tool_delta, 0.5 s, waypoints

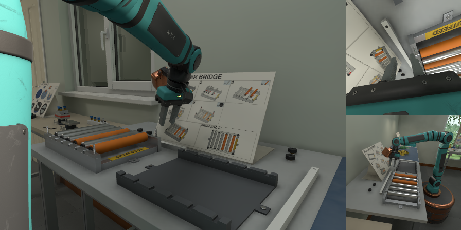R -21 145 753, -25 92 31, -79 -1 -61, 33. Camera 248, 0 16 99, 100 1 0

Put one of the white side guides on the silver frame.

R509486540492499481500
